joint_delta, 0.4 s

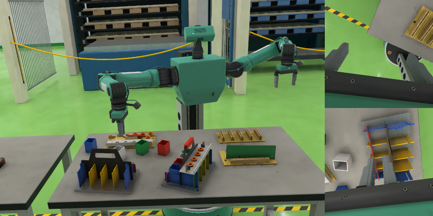R joints 111 68 -104 76 -84 97 -60, 596 -588 252, 0 -1 -100, 92 -38 0, 15. L joints 14 109 2 125 115 -93 34, 377 438 312, 0 0 -100, 0 -100 0, 110. Torso joints 650. Base. Camera 1841 -679 815, -91 21 -34, 25 97 -5

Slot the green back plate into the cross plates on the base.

R511459499596532496635500 L501499499501499500500500 B500500500
